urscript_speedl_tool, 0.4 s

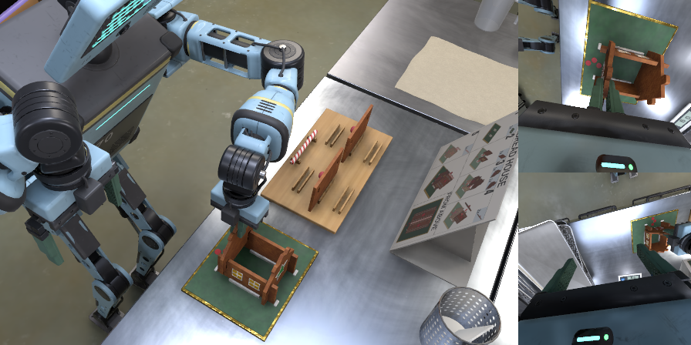R -210 618 402, 1 100 0, 52 0 86, 110. L 14 904 592, 0 100 0, 85 0 -52, 7. Base. Camera 1045, 5 77 64, 100 -7 0

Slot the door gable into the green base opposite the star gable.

speedl(in_tool([0.000, 0.000, 0.000, 0.00, 0.00, 0.00]), a=5) # right
rq_move(0) # right
speedl(in_tool([-0.001, 0.001, 0.024, 0.00, 0.00, 0.00]), a=5) # left
rq_move(238) # left
set_base([0.000, 0.000, 0.000])
